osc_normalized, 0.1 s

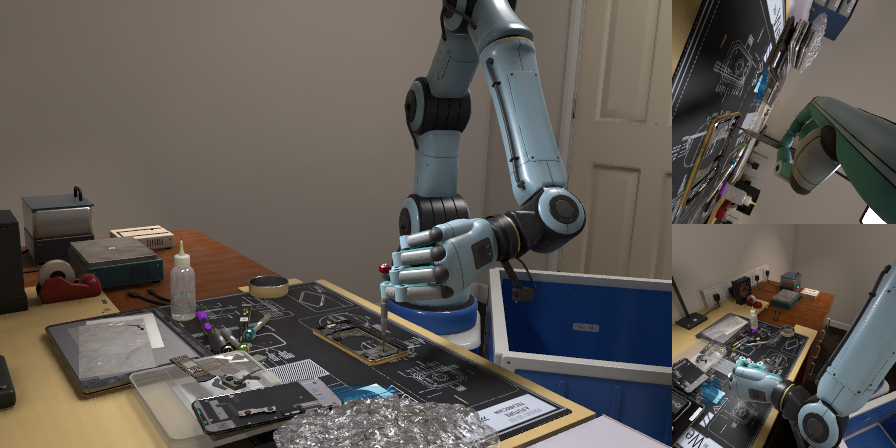R 292 503 105, 96 -6 -26, 6 100 -2, 0, tips 20 45 127, 22 65 130, 8 53 75, -12 51 66, -26 49 60. Camera 180 1314 361, 21 -96 -21, -98 -21 2

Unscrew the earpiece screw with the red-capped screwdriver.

[0.001, 0.000, -0.002, -0.005, 0.004, -0.038, 1.00, 0.000, 0.000, 0.000, 0.000, 0.000, 0.000, 0.000, 0.000, 0.000, 0.000, 0.000, 0.000, 0.000, 0.000, 0.000]
